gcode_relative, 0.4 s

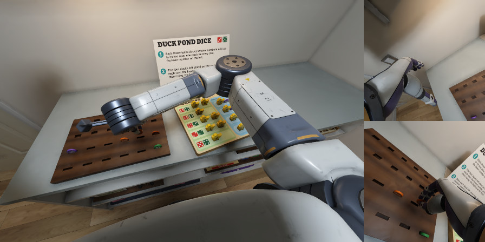R 445 86 873, 0 0 -100, 100 1 0, 1, tips 15 37 124, 24 54 125, 6 53 125, -10 41 59, -21 39 53. L 607 381 1218, 0 0 -100, -100 0 0, 96, tips 15 12 123, 21 -106 124, 4 -106 125, -13 -107 122, -28 -104 102. Base. Head -15 51. Camera 124 -19 1285, 61 -16 -78, -25 -97 0

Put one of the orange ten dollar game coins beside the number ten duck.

T1 G91 G1 X-1.3 Y-78.3 Z28.6 A0.1 B-0.2 C1.1 S0.0
T1 M100 (index) -0.1 1.1 0.7
T1 M100 (ring) 0.1 0.5 -1.4
T1 M100 (little) -0.4 0.9 -0.9
